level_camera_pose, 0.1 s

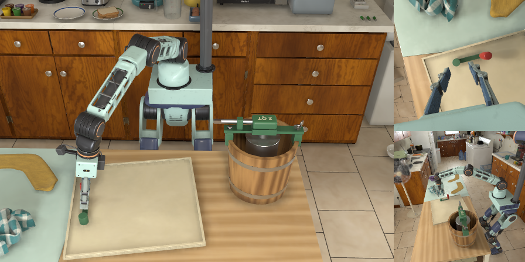R -355 999 980, -20 98 -2, -12 0 99, 56. Base. Camera 1117, 0 60 80, 100 0 0
R411750495480598498488500599056 B500500500

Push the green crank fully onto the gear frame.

R410754495480598497487500599056
